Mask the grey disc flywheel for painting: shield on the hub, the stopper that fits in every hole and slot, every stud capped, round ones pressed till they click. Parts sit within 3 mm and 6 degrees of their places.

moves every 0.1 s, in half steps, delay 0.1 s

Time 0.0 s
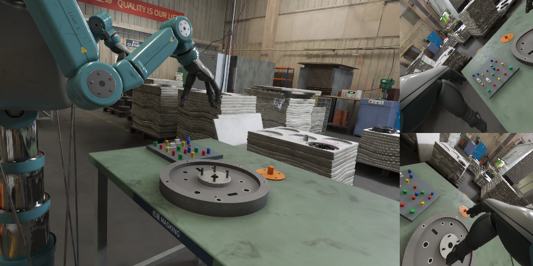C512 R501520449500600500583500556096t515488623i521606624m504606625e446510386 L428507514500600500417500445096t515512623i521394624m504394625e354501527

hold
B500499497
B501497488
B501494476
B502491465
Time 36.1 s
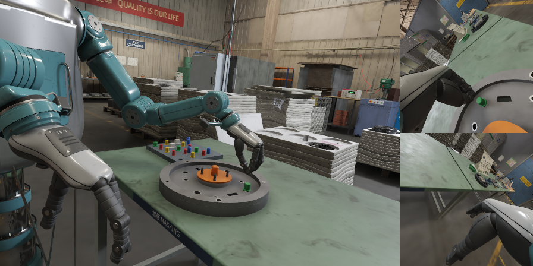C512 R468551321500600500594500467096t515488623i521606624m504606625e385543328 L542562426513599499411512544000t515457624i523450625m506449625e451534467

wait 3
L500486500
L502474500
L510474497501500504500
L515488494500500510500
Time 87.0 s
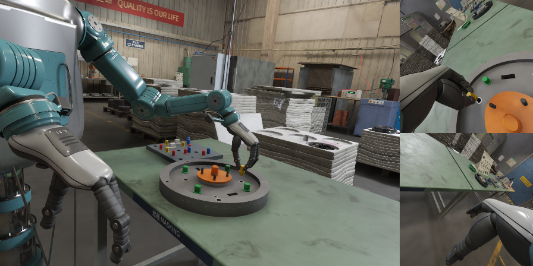C512 R468551321500600500594500467096t515488623i521606624m504606625e385543328 L540566441500600500407500538006t515463625i524442625m507444626e455527483

L507522503
L508516501
L508512501
L504512501
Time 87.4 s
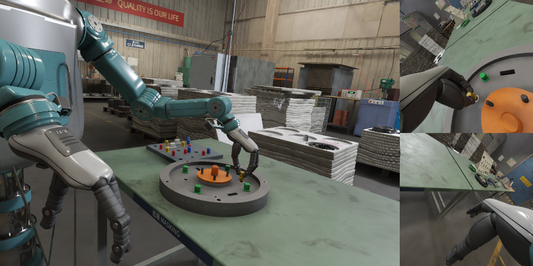C512 R468551321500600500594500467096t515488623i521606624m504606625e385543328 L541571442500600500407500538006t515463625i524442625m507444626e454528482

L502510500
hold
L500504500
hold
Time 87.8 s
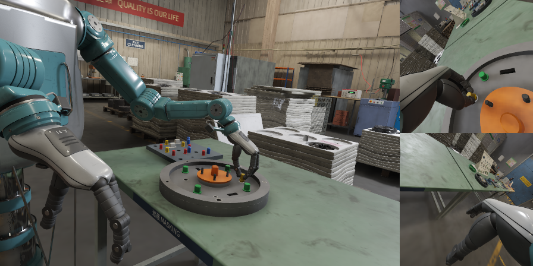C512 R468551321500600500594500467096t515488623i521606624m504606625e385543328 L542572442500600500407500538006t515463625i524442625m507444626e454528481

hold
Lt499484495i498508497
Lt500492498i499504499m499504498
L498504500t501500500i501500500m500501500
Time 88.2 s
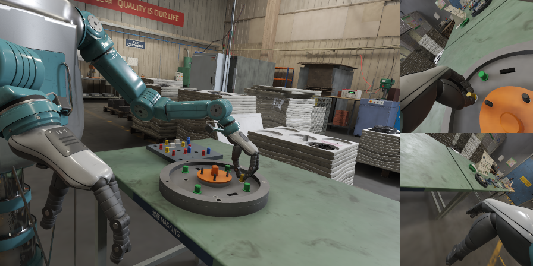C512 R468551321500600500594500467096t515488623i521606624m504606625e385543328 L541572442500600500407500538006t515464625i524442625m507444626e454528481

Lt500501500i500499500m500499500
L500504500t500501500i500498500m500498500
Lt499501500i499498500m500497500
Lt500502500i500497500m500497500
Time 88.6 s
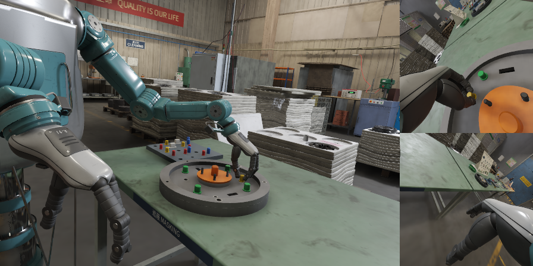C512 R468551321500600500594500467096t515488623i521606624m504606625e385543328 L541573442500600500407500538010t516466625i524440625m507442626e454529482

L500496500t499508499i500491500m500490499
L500492500t500507499i500493500m500492499
L504484499i500496500
L508476497t500502500m500499500
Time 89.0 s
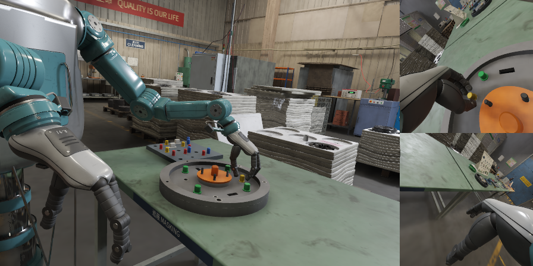C512 R468551321500600500594500467096t515488623i521606624m504606625e385543328 L541572442500600500407500538024t515472624i524433625m507433625e454529482

L515478494i500501500
L525488488
L524504486
L515518492
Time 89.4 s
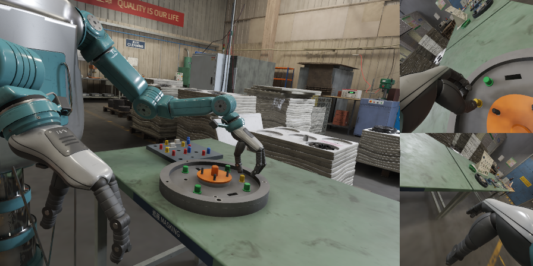C512 R468551321500600500594500467096t515488623i521606624m504606625e385543328 L545569440500600500407500538025t515473624i524433625m507433625e457526480

L504530499
L498540502
L496546503
L496546503t499498500
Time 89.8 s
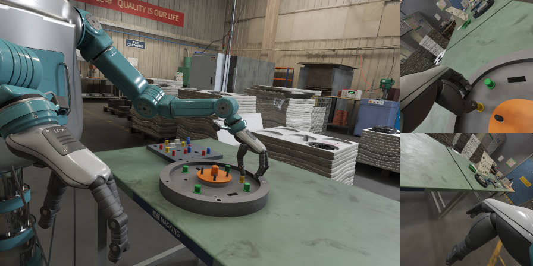C512 R468551321500600500594500467096t515488623i521606624m504606625e385543328 L547570439501600499407501538026t515475624i524433625m507433625e459525477

hold
hold
Lt500496500
L494542503
L494524503t500496501
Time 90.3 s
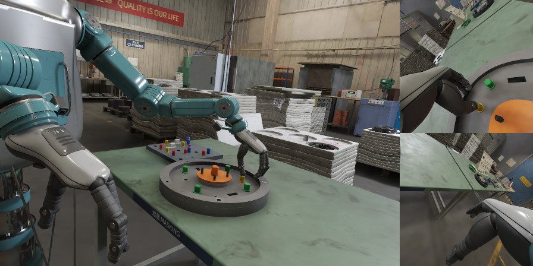C512 R467551321500600500594500467096t515488623i521606624m504606625e385543328 L547570439499600500407500538027t515475624i524433625m507433625e459525477

L494504503t500496501
L496490503t500496501
L497476505
L486470514t500500499
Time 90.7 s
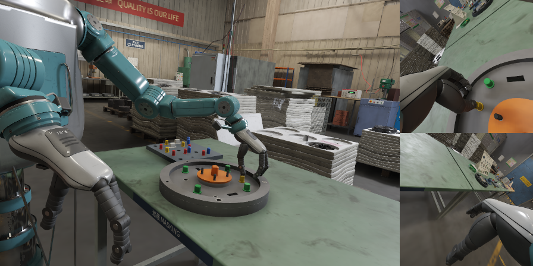C512 R468552321500600500594500467096t515488623i521606624m504606625e385543328 L546570439499600500407498538023t515471625i524433625m507433625e459526478

L470474529t500502499
L451486550500498498500
L435494564500496500500t500502500
L426500574500494500500
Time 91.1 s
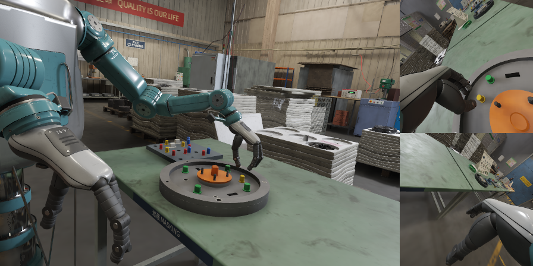C512 R468551321500600500594500467096t515488623i521606624m504606625e385543328 L541564445500600500407500537023t515472624i524433625m507433625e454527485

L424500574
L424500574500496500500
L424500574500494502500
L424502576500494502500
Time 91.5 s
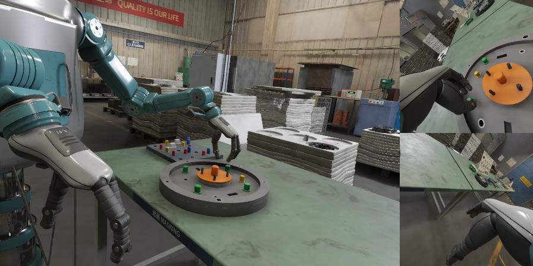C512 R468551321500600500594500467096t515488623i521606624m504606625e385543328 L525564460501600500406501534024t515472624i524433625m507433625e439529502

L422502576500494502500e414484559
L422502576e410482550
L424502576500496500500
L424502574500494502500
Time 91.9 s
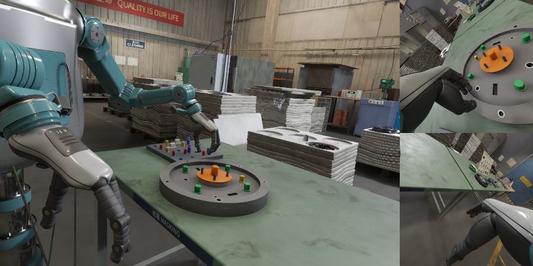C512 R468551321500600500594500467096t515488623i521606624m504606625e385543328 L509564476501600500405501531024t515473624i524433625m507433625e421525514

L422502574500494502500
L422502574500494502500
L422502576
L422502574500496500500
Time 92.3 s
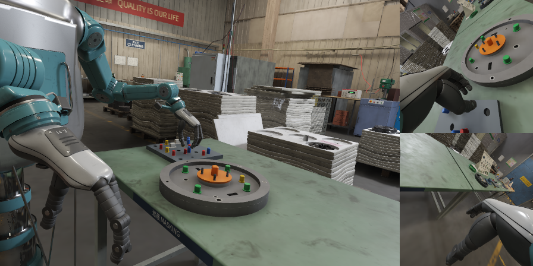C512 R468551321500600500594500467096t515488623i521606624m504606625e385543328 L493564491500600500404501527024t515473624i524433625m507433625e401521520

L424504574502494500500
L431514567
L442524557500498502500
L463532536
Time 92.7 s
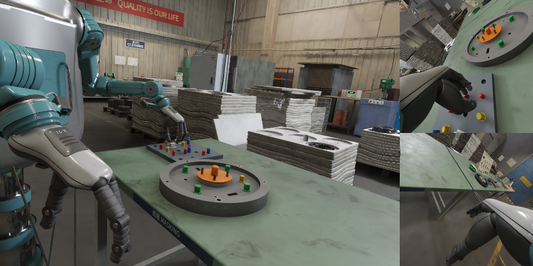C512 R468551321500600500594500467096t515488623i521606624m504606625e385543328 L477565506501600500403501524024t515473624i524433625m507433625e383515520

L484532517
L496522503
hold
L500502500
